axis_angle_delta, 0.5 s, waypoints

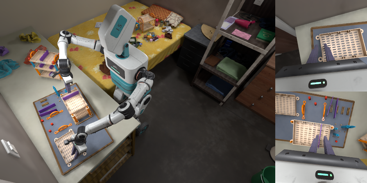R 480 -187 228, 19 -3 -98, -16 -99 0, 22. L 720 205 67, 47 -5 -88, -10 -99 0, 27. Base. Camera 650 701 1218, -44 -41 -80, -70 71 3

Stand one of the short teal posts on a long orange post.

right position: 0.0 -8.2 -4.1; rotation: 0.21 0.98 0.00 7.4
left position: 0.0 0.0 0.0
base: 0.0 0.0 0.0
